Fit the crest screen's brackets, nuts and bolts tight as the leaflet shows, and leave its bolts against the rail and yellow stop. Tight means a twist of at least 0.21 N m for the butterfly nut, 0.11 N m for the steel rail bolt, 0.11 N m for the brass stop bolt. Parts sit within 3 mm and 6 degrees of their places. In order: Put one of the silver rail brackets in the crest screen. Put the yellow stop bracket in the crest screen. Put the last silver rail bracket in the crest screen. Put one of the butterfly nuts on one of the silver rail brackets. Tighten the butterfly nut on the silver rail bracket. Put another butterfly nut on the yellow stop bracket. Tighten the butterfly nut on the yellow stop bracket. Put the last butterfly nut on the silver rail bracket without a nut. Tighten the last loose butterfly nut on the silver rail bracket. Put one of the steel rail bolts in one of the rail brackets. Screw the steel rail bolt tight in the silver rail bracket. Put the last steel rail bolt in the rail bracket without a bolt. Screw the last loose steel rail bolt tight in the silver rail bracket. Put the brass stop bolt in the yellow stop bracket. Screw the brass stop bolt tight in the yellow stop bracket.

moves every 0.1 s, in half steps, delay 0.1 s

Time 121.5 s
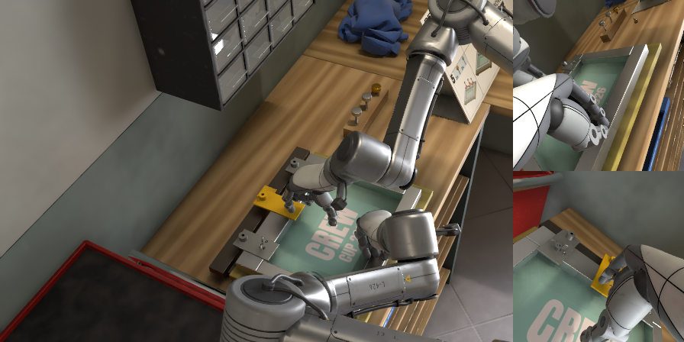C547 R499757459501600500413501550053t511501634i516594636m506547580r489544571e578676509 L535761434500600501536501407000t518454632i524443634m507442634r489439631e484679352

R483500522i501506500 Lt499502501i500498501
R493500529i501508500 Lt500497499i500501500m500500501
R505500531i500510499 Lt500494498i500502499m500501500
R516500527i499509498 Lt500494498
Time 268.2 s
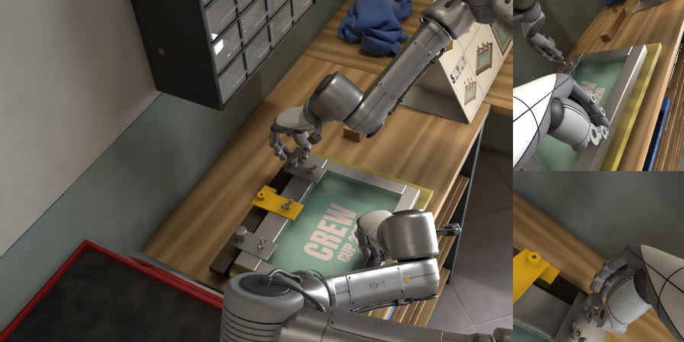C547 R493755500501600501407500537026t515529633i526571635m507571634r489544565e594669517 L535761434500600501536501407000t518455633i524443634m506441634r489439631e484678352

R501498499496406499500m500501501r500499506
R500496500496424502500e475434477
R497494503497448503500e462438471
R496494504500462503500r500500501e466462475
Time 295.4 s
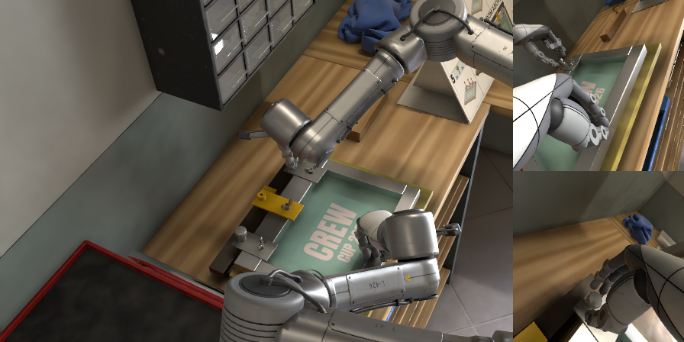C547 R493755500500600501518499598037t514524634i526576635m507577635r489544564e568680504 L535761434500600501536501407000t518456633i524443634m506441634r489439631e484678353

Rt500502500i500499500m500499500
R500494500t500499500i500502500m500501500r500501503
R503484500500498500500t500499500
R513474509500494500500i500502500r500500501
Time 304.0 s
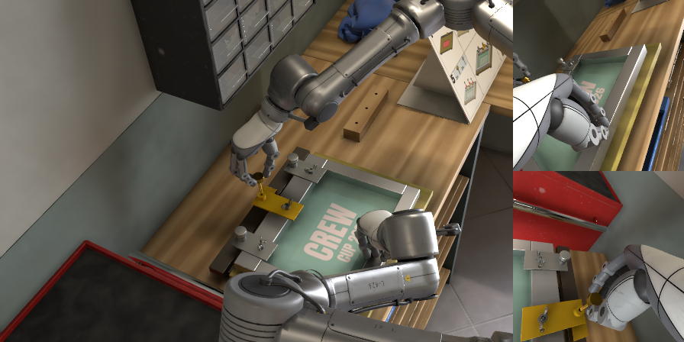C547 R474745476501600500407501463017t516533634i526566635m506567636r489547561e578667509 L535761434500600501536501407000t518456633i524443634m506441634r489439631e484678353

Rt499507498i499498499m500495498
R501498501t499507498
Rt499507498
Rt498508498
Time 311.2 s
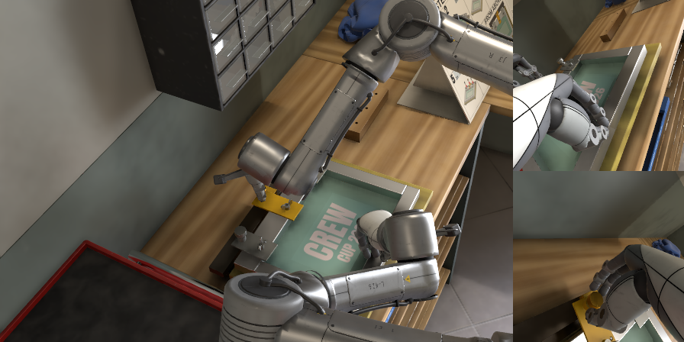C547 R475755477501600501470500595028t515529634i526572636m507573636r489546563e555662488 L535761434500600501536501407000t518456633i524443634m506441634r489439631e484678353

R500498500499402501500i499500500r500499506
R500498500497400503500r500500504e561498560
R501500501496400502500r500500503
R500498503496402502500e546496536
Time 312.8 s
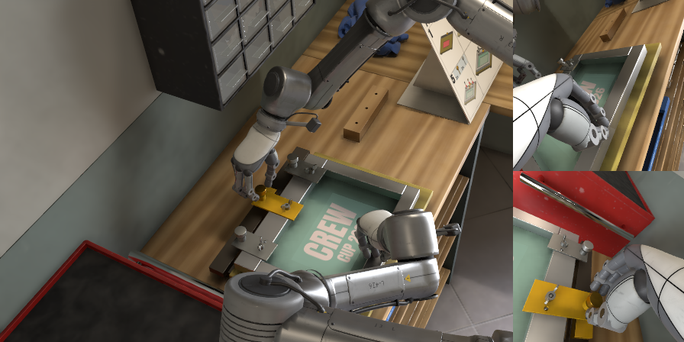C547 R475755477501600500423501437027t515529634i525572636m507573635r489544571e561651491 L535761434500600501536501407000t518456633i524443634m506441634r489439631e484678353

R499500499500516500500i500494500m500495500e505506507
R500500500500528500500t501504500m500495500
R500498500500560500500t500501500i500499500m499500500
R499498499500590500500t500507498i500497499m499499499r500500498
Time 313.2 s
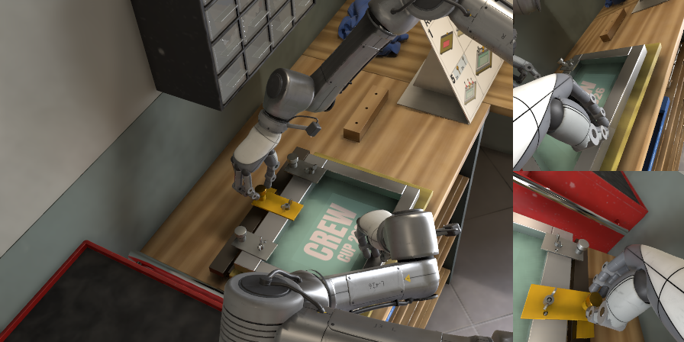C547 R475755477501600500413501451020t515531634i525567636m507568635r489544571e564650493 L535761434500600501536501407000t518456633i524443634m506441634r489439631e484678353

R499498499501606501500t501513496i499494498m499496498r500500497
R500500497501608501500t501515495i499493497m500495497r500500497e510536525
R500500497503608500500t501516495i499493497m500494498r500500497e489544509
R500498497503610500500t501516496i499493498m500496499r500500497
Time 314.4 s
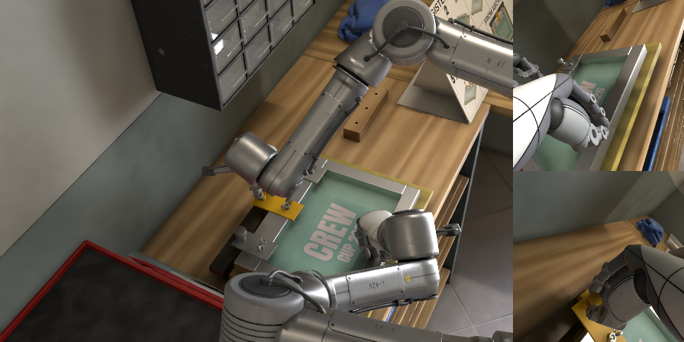C547 R475755477500600500532500595017t516533634i526566635m506565634r489545561e543665469 L535761434500600501536501407000t518456633i524443634m506441634r489439631e484678353

R499500499501594499500t501515495
R497498500501582499500t501515495
R499500501500566500500t501514496m500495498
R501500501501538501500t500513496i498491497
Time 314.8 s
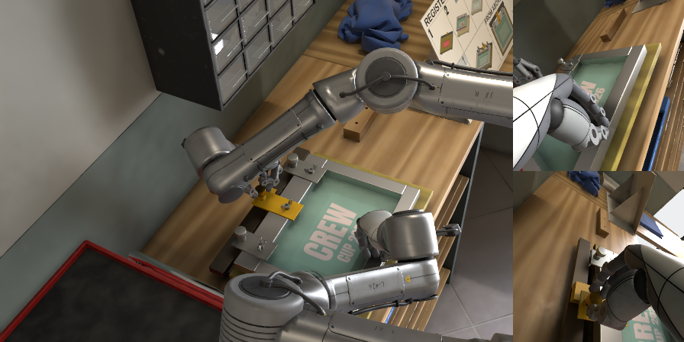C547 R474755477501600500584499555016t516534634i526567636m506567635r489547560e536680456 L535761434500600501536501407000t518456633i524443634m506441634r489439631e484678353

R503500500t500512496m500493497
Rt500512496
Rt500513496
R500500500500498500500t500508498i499494498m500496498
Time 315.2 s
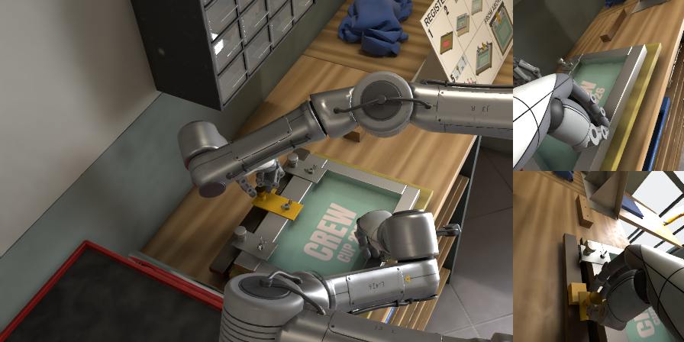C547 R475755477501600500589499546016t516534634i526567635m506566634r489547560e536682454 L535761434500600501536501407000t518456633i524443634m506441634r489439631e484678353

R500500500500494500500t500502500i500499500m500499500
R500498500499478501500t500499500i500501500m500501500
R500498500499446501500e515440537
R501500501500418500500t500499500i500500499m500501500
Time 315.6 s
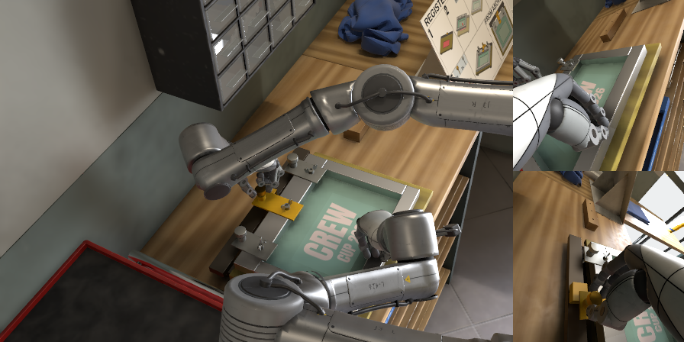C547 R474755477501600500583500556019t516533634i526569636m506568635r489547560e536680456 L535761434500600501536501407000t518456633i524443634m506441634r489439631e484678353

R503500503500406500500t500499500i500501500
R501498501497402500500t500497500i500503500m500502500e536428556
R503498500497402500500
R501498499499402501500t500498500i500501500
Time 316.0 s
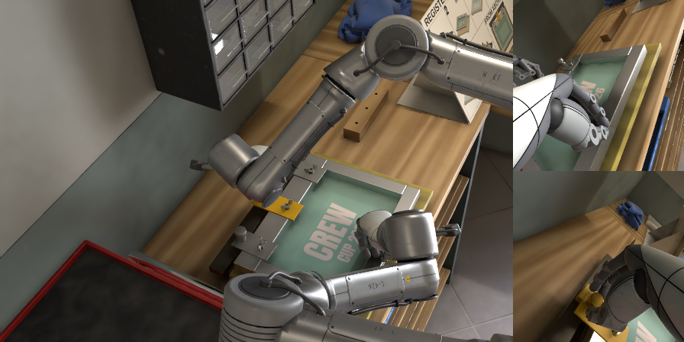C547 R474755477501600501518499598024t515530634i526571636m506570635r489547560e545659470 L535761434500600501536501407000t518456633i524443634m506441634r489439631e484678352

R503502500499402501500i500502500r500498504e549462562
R501500501497400500500i500501500m501501500r500497507
R501500501497400500500r500497507
R500500500496402502500r500499506
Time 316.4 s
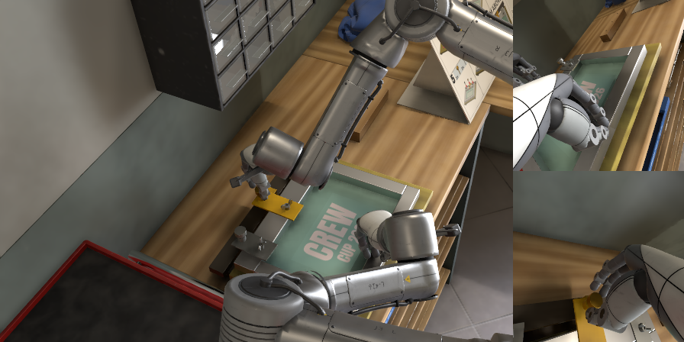C547 R475755477502600501446500584026t515529634i526572636m507571635r489544566e556653484 L535761434500600501536501407000t518456633i524443634m506441634r489439631e484678352

R501500501496402502500r500500504
R501500501496402502500r500500503e562524574
R500500503496400502500
R499500504496402502500
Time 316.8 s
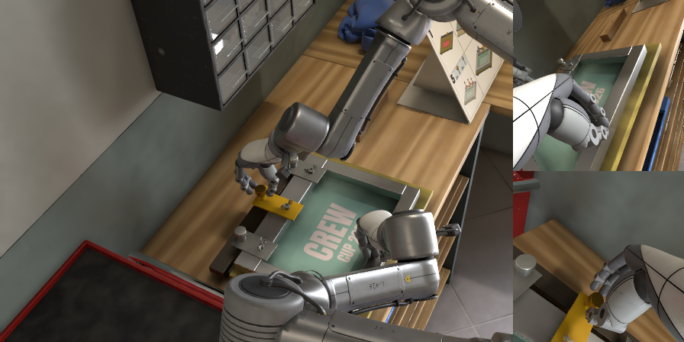C547 R475755476502600501403502526027t515529634i526572636m507572635r489544571e568655498 L535761434500600501536501407000t518456633i524443634m506441634r489439631e484678352

R500502503496406502500
R497500503497410503500
R492494503499424504500e453468439
R492490503497438503500e469504469
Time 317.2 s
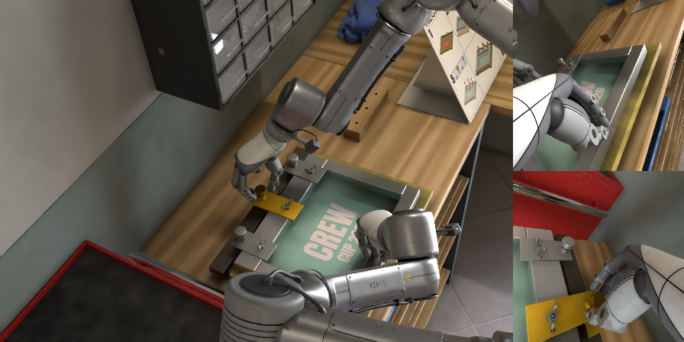C547 R474755476499600501408500462028t515528634i526572636m507572635r489544571e564648491 L535761434500600501536501407000t518456633i524443634m506441634r489439631e484678353

R502498504499442499500t500501500m500501500e478532491
R503502505499458499500
hold
hold
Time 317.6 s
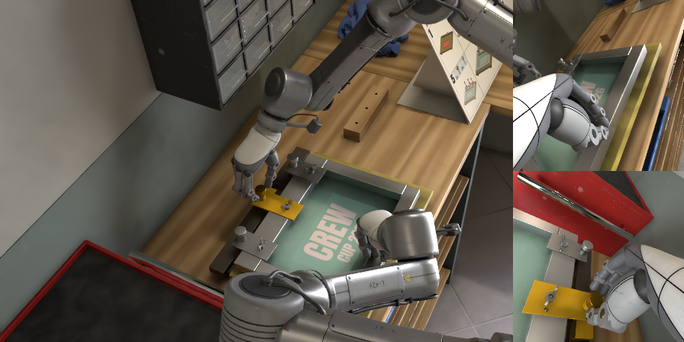C547 R475755477500600500423500436027t515529634i526572636m507572635r489544571e562652490 L535761434500600501536501407000t518456633i524443634m506441634r489439631e484678352

R499498499500500500500
Ri500499500
R499498501500502500500t500503500i500495499m500497500e497508503
R499500501500506500500t501504501i500494500m500496501e502508507
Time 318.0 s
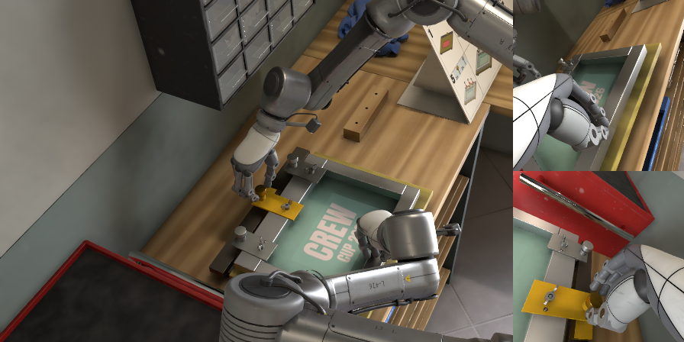C547 R475755477500600500423500436026t515530634i526571635m507572635r489544571e562652491 L535761434500600501536501407000t518456633i524443634m506441634r489439631e484678352

R501500501500512500500t501504500i500495500m500496500e505504507
R501500499500520500500t500499500m500495500
R499500499500546500500t500505498i499499499m500499499
R499500499500580500500t501510497i499497498m500498498r500500497
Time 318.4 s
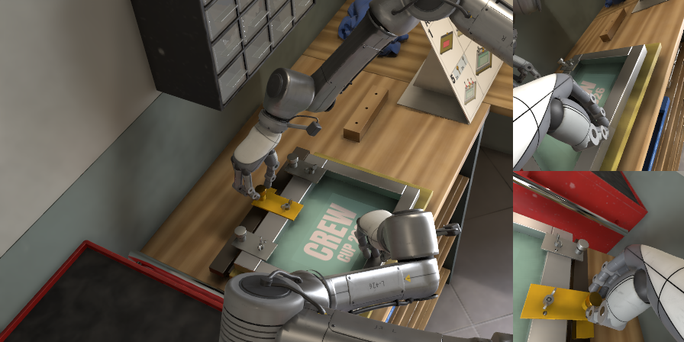C547 R474755477500600500412500453020t515530634i526567635m507567635r489544571e564651493 L535761434500600501536501407000t518456633i524443634m506441634r489439631e484678352

R501498499500602500500t501514496i499496498m499497498
R500498497501610501500t501514496i499495498r500500497e512516519
R498498496503610500500t501515496i499493498m500497499r500500497e495534512
R500498497501610499500t501515496r500500497
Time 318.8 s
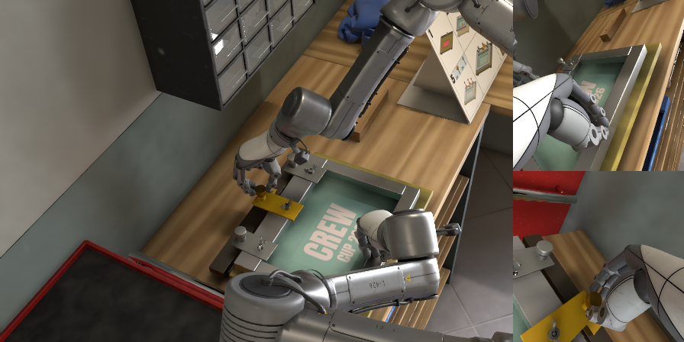C547 R475755477500600499404501529018t516532634i525566635m506565633r489544567e567653497 L535761434499600501536501407000t518456633i524443634m506441634r489439631e484678352

R498498496501610499500t501515496r500500497
R497498495503608500500t501515496m500498499r500501497e432504429
R498498496504608498500t501515495r500501497
R497498497504610498500t501515495r500501497e427520416
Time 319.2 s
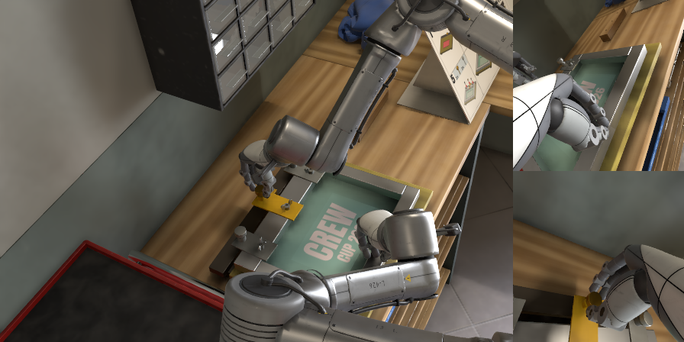C547 R475755477500600499454501589017t516532634i526566635m507565633r489545563e556655486 L535761434500600501536501407000t518456633i524443634m506441634r489439631e484678352

R496498499504610498500t501515495
R496498499504610498500t501515496r500501498
R497498500501610499500t501516496m500497499e443560422
R497498500501610499500t500515496r500502499e447564415
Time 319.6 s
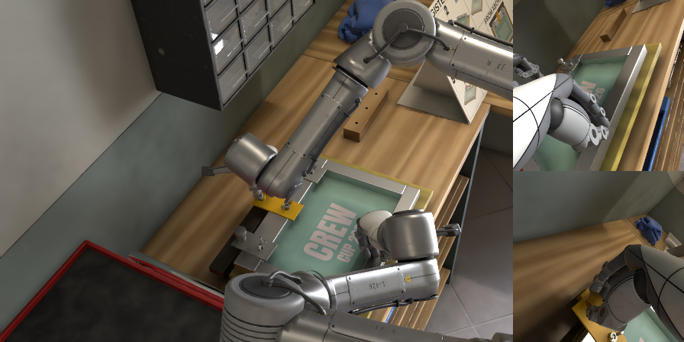C547 R475755477500600499534501594017t516532634i525566635m507565633r489546561e544664470 L535761434500600501536501407000t518456633i524443634m506441634r489439631e484678353

R499498499501600499500t500515496
R497498500501588499500t500514496
R499500501501576499500t500513496m500494498
R501500501501548499500t500513496
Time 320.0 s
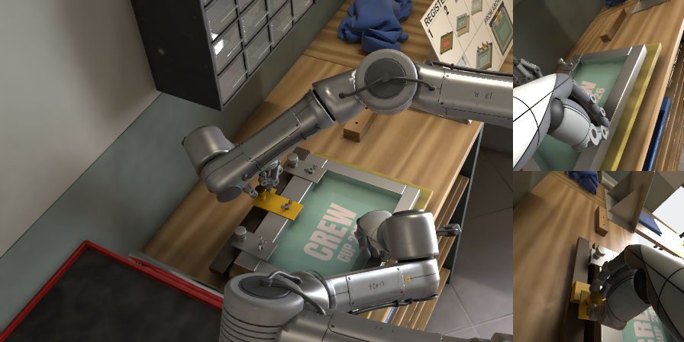C547 R474755477501600499585500553017t516534634i526567635m507567634r489547560e536679456 L535761434500600501536501407000t518456633i524443634m506441634r489439631e484678353

Rt499512496
R501500501501504501500t499512497
Rt499512497
Rt499512497
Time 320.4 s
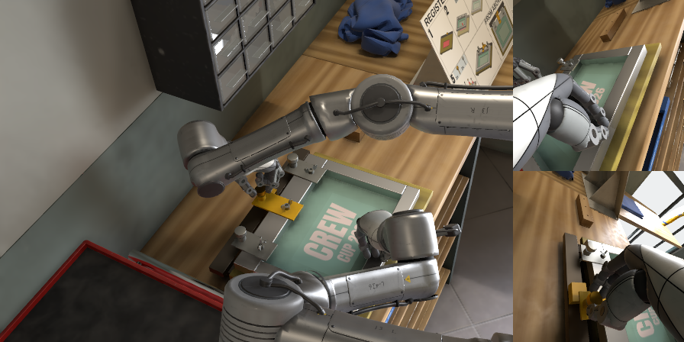C547 R474755477501600500589500545017t516534634i526567635m507567634r489547560e535683453 L535761434500600501536501407000t518456633i524443634m506441634r489439631e484678353

Rt499510497i499494498m500494497
R501500501500494500500t500504499i500498499m500498499
R501500501500486500500t500499500i500501500m500501500
R500498500501456501500e510446525
R501500501500424503500t500499500i500501500m500501500
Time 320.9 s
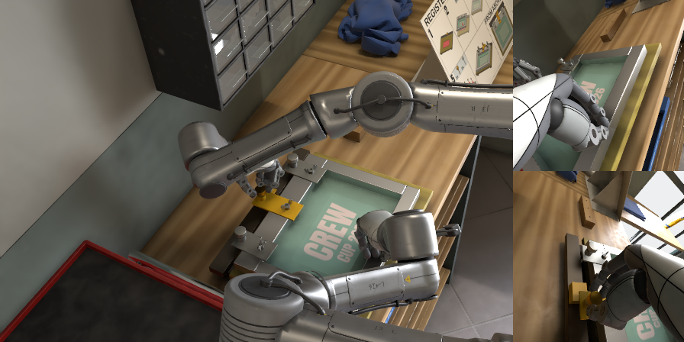C547 R474755477501600500587499550018t516534634i526568635m507568634r489547560e536681455 L535761434500600501536501407000t518456633i524443634m506441634r489439631e484678353

R503498503499408501500t500499500e528412549
R501498501499404499500t500498500i500502500m500501500
R503498500499402499500t500498500
R503498500499400501500e540444557
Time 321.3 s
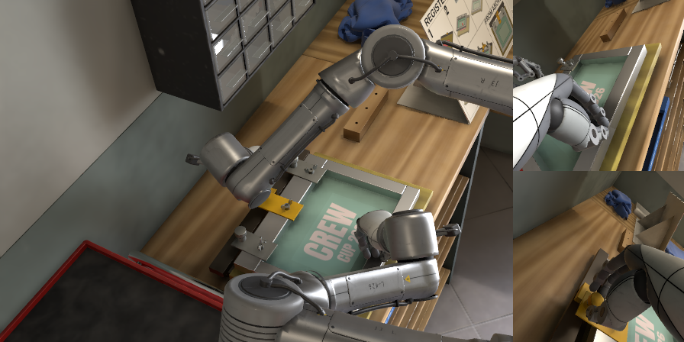C547 R474755477501600500532499595023t515531634i526570635m507570635r489547560e544660468 L535761434500600501536501407000t518456633i524443634m506441634r489439631e484678352

R501498501499400501500
R503500500497402500500
R500502500496402502500r500499502
R500500500496400502500m500501500r500498505e568518595
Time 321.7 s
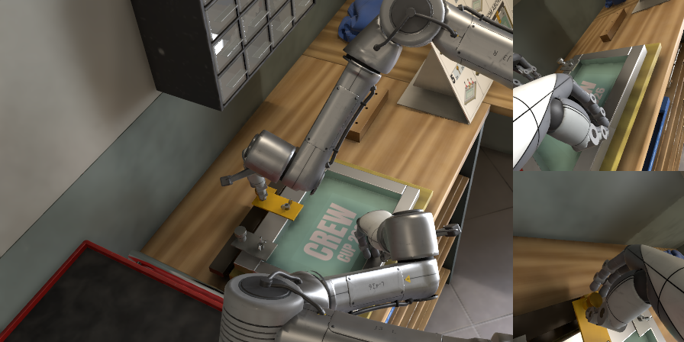C547 R475755477502600501468500595024t515530634i526571635m507570635r489547560e551652477 L535761434500600501536501407000t518456633i524443634m506441634r489439631e484678352

R501500501497400503500t500499500i500501500r500497507
R500500506497402503500r500498507
R499500504496402502500r500499505e548508551
R500500503497400500500m500501500r500500504e530492524
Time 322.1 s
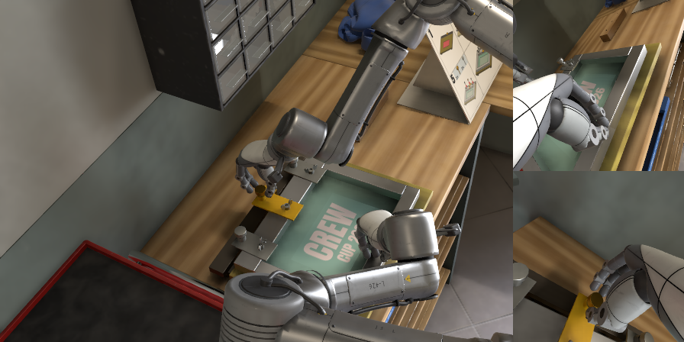C547 R475755477501600501409501540026t515530634i526572635m507571635r489544568e567654497 L535761434500600501536501407000t518456633i524443634m506441634r489439631e484678352

R500498503496400502500r500500502
R499500501496402502500
R493496502497404503500e455482449
R493492502497408503500r500500501e462520471
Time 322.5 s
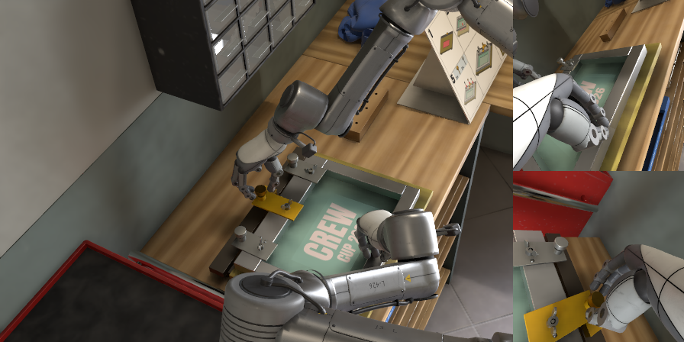C547 R475755476500600500405500468027t515529634i526572635m507572635r489544571e564649491 L535761434500600501536501407000t518456633i524443634m506441634r489439631e484678352

R503500505499438499500e475534491
R503502505499476499500
hold
hold
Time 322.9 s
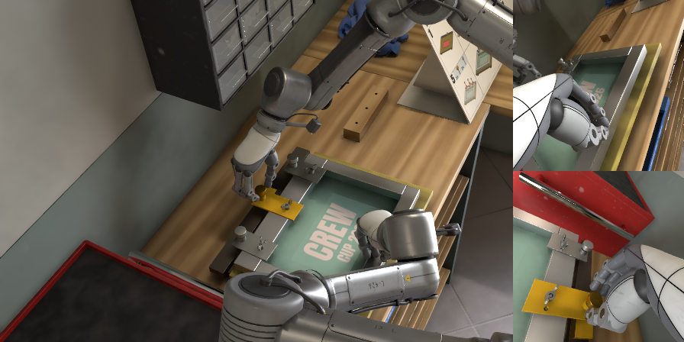C547 R475755477500600500423500436027t515529634i526572635m507572635r489544572e562652491 L535761434500600501536501407000t518456633i524443634m506441634r489439631e484678353

R499500501500504500500
R499500501500508500500t501504500i500496500m500496500e500508506
R500500500500516500500e505504507
R501500499500528500500t501504500i500496500m500496500
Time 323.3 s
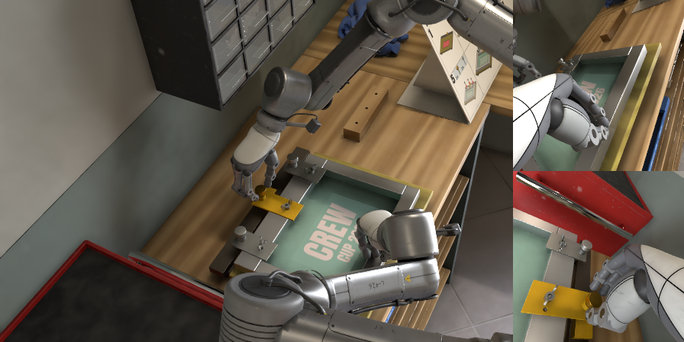C547 R475755477500600500420500440024t515531634i526570635m507570635r489544572e563652492 L535761434500600501536501407000t518456633i524443634m506441634r489439631e484678353

R500498497500560500500t500499500i499500500m500501500
R499498499500590500500t500506498i499499499m500499499r500500499
R499498499501606501500t501512497i499496499m500496499r500500497
R499500499503610500500t501516495i499494498m500494498e507530519
